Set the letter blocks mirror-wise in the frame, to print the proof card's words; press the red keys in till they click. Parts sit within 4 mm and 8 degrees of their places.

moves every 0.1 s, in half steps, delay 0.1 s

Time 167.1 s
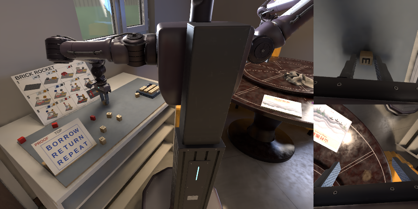C532 R651575494500600500400500497110e651488420 L415636479500600499421501561038e406536413

L500498497
hold
hold
hold
hold
L501482499
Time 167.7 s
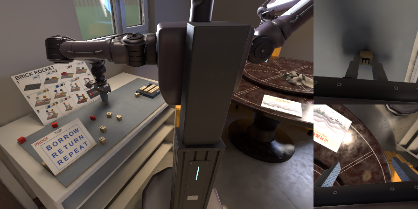C532 R651575494500600500400500497110e651488420 L415636479500600499421501561025e406536413

L501462499
L503448500
L508444506
L530460521
L551482537
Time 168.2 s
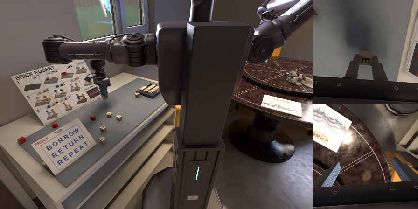C532 R651575494500600500400500497110e651488420 L416625480500600500421500561025e406536410

L568496551
L581500561500498500500
L586498564
L588498562501496499500
L586498564501496499500e540486593
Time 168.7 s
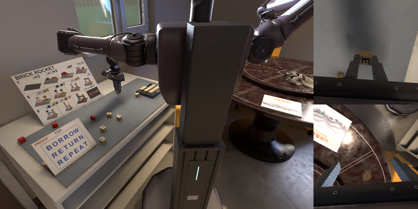C532 R651575494500600500400500497110e651487420 L439624498500600499420501560025e411531434

L585498565500496500500e545484590
L585498565501496501500
L585498565501496501500
L586496564501496499500
L585498562
